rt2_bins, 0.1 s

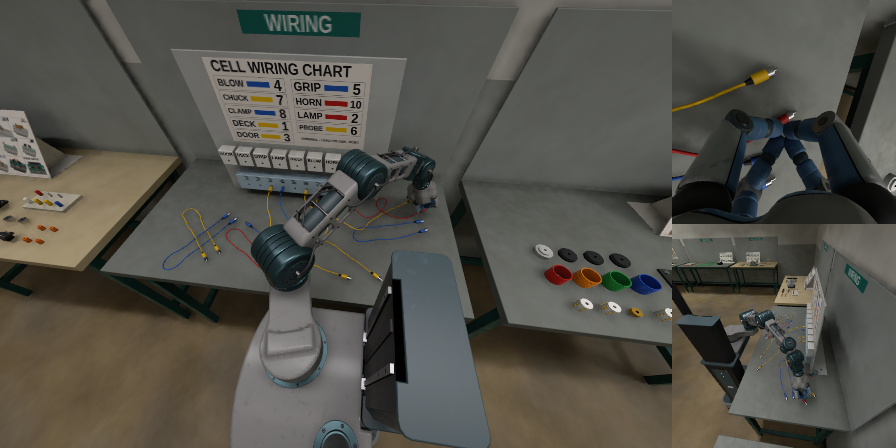R -334 -596 50, -33 -24 -91, -84 51 17, 7, tips 0 -14 154, 11 0 154, 0 12 154, -11 0 154. Base. Head -83 52. Camera -51 88 737, 7 -62 -78, -99 -12 0

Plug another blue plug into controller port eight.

0 133 132 131 121 119 101 235 128 128 128 128 128 128 128 128 128 128 128 128 128 128 128 128 128
